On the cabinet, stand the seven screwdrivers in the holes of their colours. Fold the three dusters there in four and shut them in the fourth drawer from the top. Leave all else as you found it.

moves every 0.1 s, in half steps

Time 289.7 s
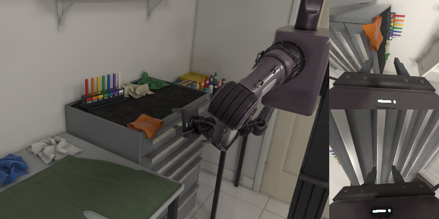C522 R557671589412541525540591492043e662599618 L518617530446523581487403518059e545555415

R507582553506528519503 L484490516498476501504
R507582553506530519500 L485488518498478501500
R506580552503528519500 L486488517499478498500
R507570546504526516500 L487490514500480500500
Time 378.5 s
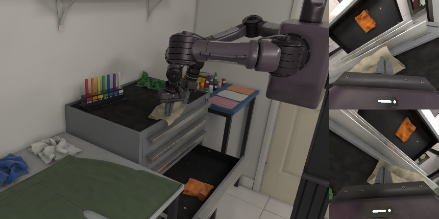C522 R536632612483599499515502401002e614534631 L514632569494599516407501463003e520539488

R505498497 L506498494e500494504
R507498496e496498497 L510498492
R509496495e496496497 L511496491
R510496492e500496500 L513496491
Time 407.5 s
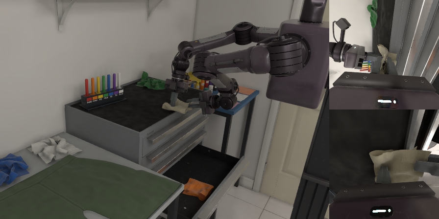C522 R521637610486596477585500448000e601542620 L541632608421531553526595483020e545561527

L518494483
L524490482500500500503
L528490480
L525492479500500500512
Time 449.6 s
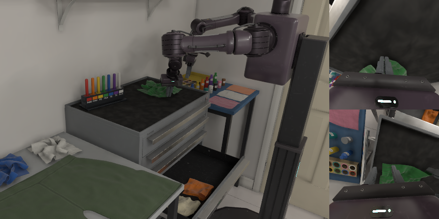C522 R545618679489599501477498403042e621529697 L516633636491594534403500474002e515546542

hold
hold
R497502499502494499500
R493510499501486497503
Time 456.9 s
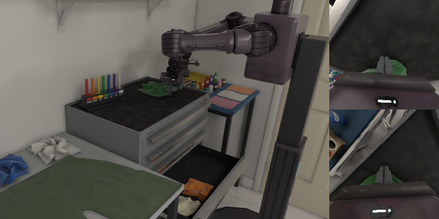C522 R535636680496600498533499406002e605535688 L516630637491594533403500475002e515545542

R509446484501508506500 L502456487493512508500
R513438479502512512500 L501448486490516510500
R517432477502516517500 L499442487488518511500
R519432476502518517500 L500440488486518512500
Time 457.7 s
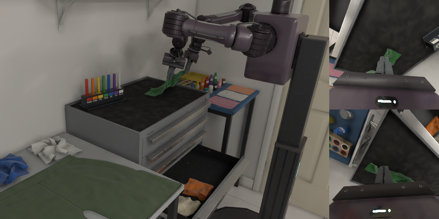C522 R540610672476597504511507401002e624523697 L515608632482596522402482500002e516525545

R506428478509504516500 L503430480502514515500e511436483
R504428477508500514500 L504430477502514517500e511448474
R502428478509500513500 L502432478505514518500e514446472
R503430480509500513500 L503432480505514518500e515450469
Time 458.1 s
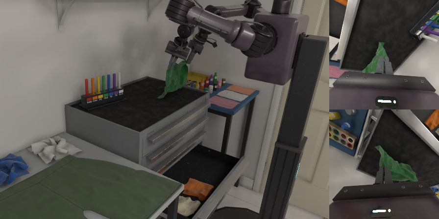C522 R542594667465593511507514401002e628517697 L515592628473593525405470511002e518511539

R503430480509500513500e508462489 L504434482504514516500e513462470
R504438482509500511500e508456486 L505442484503512514500e515466473
R503448485508500510500e505464488 L504450486502510512500e517464477
R503462489504500507500e504474491 L503462489503508510500e514474483
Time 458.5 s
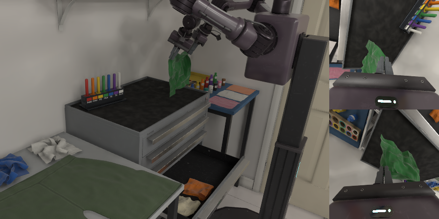C522 R542578663455588518505522403002e631508695 L516578624464588532412457519002e522503532

R502474492503500505500e502480492 L502474492501504506500e507488487
R500486496e499490494 L503486496502502504500e503496496
L502496499
L502500499500500500500
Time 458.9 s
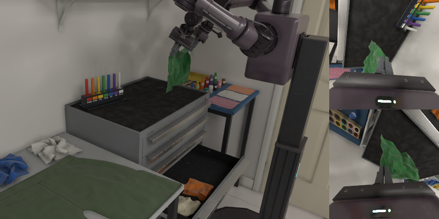C522 R542575662453586519505524403002e631505694 L516574623463586534414454521002e523501530

hold
hold
hold
R504498498
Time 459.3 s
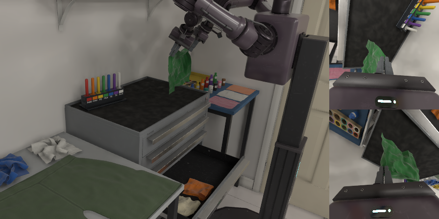C522 R542575662453587519505523403002e631505694 L516574623463586534413455521002e523501530

hold
hold
hold
L502498499
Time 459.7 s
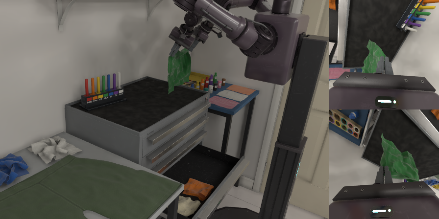C522 R542575662453587519505523403002e632505694 L516574623463586534413455521002e523501530

hold
hold
hold
hold
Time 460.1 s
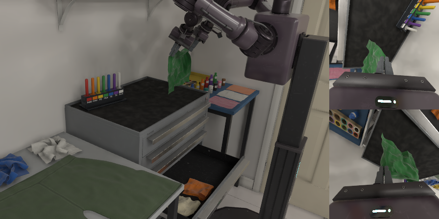C522 R542575662453587519505523403002e632505694 L516574623463586534413455521002e523501530

hold
hold
L501498497
R504498500 L500498496
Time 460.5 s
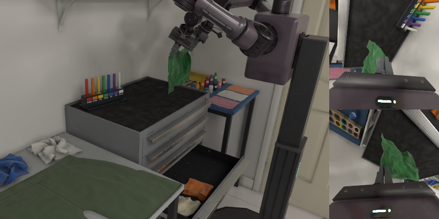C522 R542575662453587519505523403002e632505694 L516574623463586534413455521002e523501530

R505498502
L502498495
R504498503 L501498493
R505498502 L499500494
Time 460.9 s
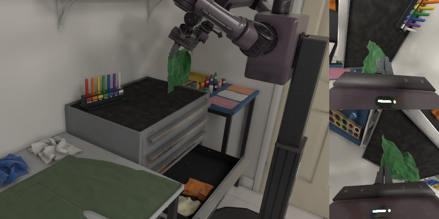C522 R542575663453586519505523403002e632505694 L515574622463586534413455521002e523501529

R505498502 L500500496
R505498502501500502500 L500498496
R504498503 L500498496
R504498503 L500498496
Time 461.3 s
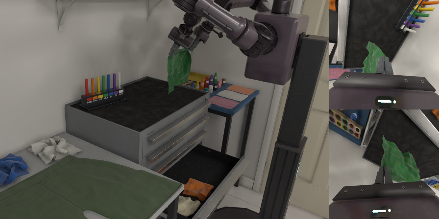C522 R543575663453586519505524403002e634506695 L515574621463586534413455521002e523501528

R505496502 L500498496
L501498493
R505498502 L501498493
R505498502 L499498494
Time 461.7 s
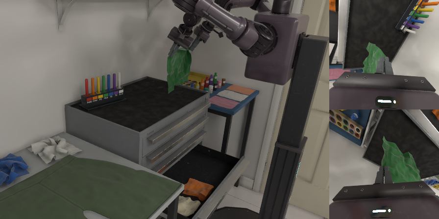C522 R544574664453586519505524403002e634506695 L514574620463586534413455521002e523501527

R504498503
R503498501
hold
hold
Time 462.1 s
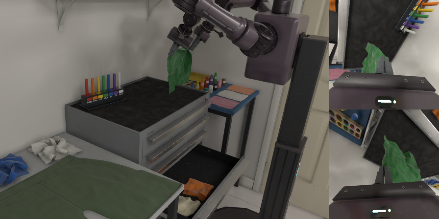C522 R544574664453586519505524403002e635506695 L514574620463586534413455521002e523502526

hold
hold
hold
hold
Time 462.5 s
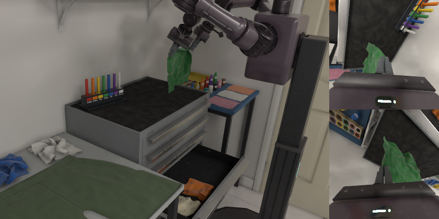C522 R544574664453586519505524403002e635506695 L514574620463586534413455521002e523502526

hold
hold
hold
hold
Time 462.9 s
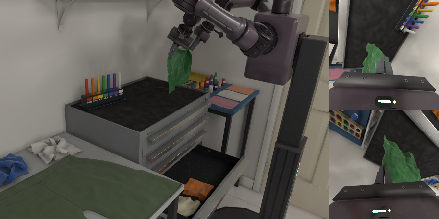C522 R544574664453586519505524403002e635506695 L514574620463586534413455521002e523502526

hold
B494504500
B483511499
B471519499
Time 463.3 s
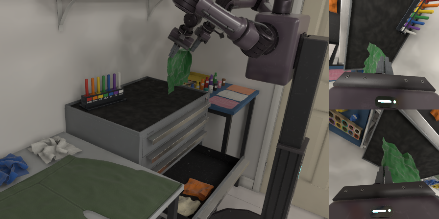C522 R546575661453586518505523403002e637506692 L516575617463587533413455521002e525502523

L508494482501500502500 B462525499
L508494482 B455529499
R503496489 L503496489 B452531498
B453530498
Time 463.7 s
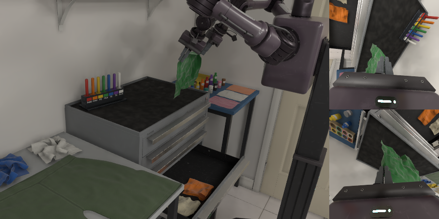C522 R557574636453586519504524403002e646506671 L527574592462586534414454521002e534501502

B459527498
B468521499
B479514499
B491506500
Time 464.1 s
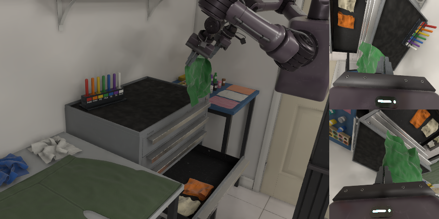C522 R563574623453586520504524403002e654506654 L533574579463586534414454522002e540502487

hold
hold
hold
hold
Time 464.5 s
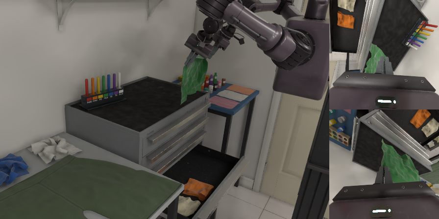C522 R562575625453586519504523403002e654506654 L532575581463587533414455522002e540502487

hold
hold
hold
hold
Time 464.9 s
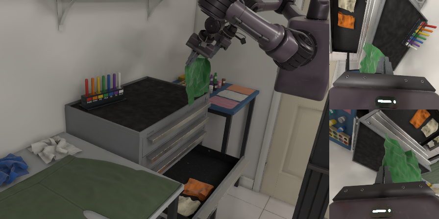C522 R563574624453586519504524403002e654506654 L533574580463586534414454522002e541501487

hold
hold
hold
R504496495
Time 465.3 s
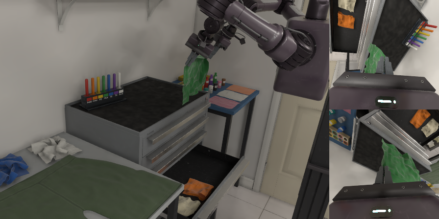C522 R563574624453586519504524403002e654506654 L533574580463587534414454522002e541501487

hold
hold
hold
hold
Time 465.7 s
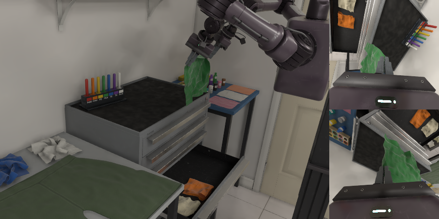C522 R563574624453586519504524403002e654506654 L533574580463586534414454522002e541501487

hold
hold
hold
hold
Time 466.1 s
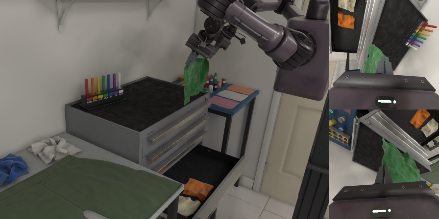C522 R563574624453586519504524403002e654506654 L533574580463586534414454522002e541501487

hold
hold
hold
hold
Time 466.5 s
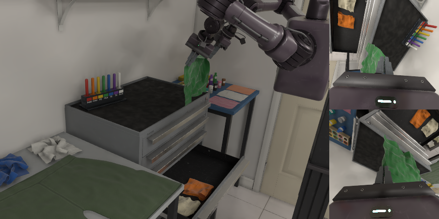C522 R563574624453586519504524403002e654506654 L533574580463586534414454522002e541501487

hold
hold
hold
hold
